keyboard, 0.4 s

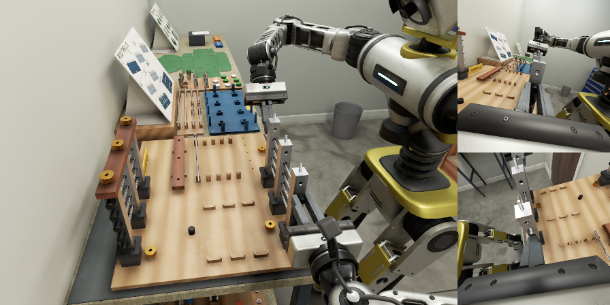R 103 396 679, 8 72 -68, -99 0 -12, 0. L 136 397 408, -13 0 99, 99 0 13, 14. Base. Camera 1419, 0 57 82, 100 1 0

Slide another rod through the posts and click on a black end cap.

R> d1 s7 L> a1 w7 x14
